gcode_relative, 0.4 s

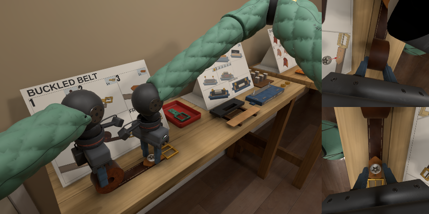R 593 -267 27, 0 0 -100, 99 -13 0, 40. L 654 -109 59, 0 1 -100, -93 36 0, 38. Camera 325 102 470, 46 -74 -50, -86 -51 -2

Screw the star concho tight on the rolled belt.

T1 G91 G1 X-0.4 Y-0.8 Z0.1 A-0.1 B-0.2 C48.0 S40.3
T2 G91 G1 X0.0 Y-0.2 Z0.0 A0.0 B0.0 C0.0 S0.0
